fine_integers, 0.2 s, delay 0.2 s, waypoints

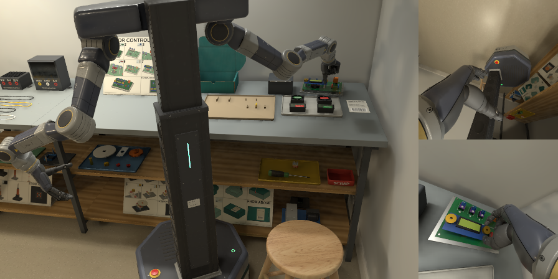R 240 -800 865, 2 -1 -100, 66 -75 2, 12, tips 10 29 124, 21 67 125, 7 45 70, -10 42 61, -21 41 56. L 25 425 748, 26 -89 -38, 48 -23 85, 96, tips 15 12 123, 21 -106 124, 4 -106 125, -13 -107 122, -28 -104 102. Base. Camera -1228 220 1545, 83 -24 -50, -30 -95 -6
24007,-80038,86461,29218,11027,291,1232,1029,2860,12404,2084,6711,12547,662,4472,6953,-975,4206,6139,-2121,4097,5581,2522,42479,74834,18488,6633,-782,9600,1502,1199,12308,2110,-10566,12423,399,-10620,12530,-1254,-10689,12155,-2815,-10437,10222,0,0,0

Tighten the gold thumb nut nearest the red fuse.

24095,-80069,86559,29243,11036,248,0,818,4440,12258,2465,5124,12255,662,4467,6869,-981,4203,6052,-2162,4108,5460,2552,42563,74783,18522,6656,-747,9600,1502,1199,12308,2111,-10566,12423,399,-10620,12530,-1255,-10689,12155,-2816,-10437,10222,9,-14,3
